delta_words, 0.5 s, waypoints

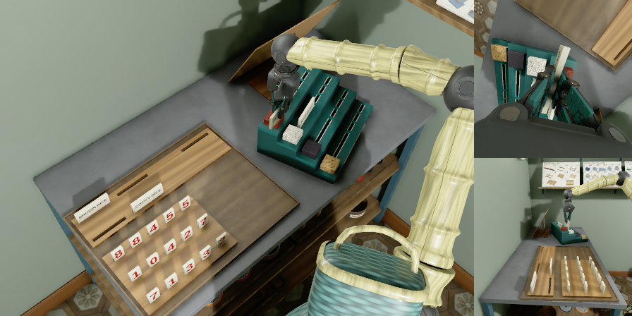R 130 1113 1034, -1 100 0, -83 -1 55, 8. Base. Camera 1337, 0 80 60, 100 0 0

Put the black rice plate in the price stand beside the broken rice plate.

R right 145 down 76 away 44 ccw 4 close 8 B500500500
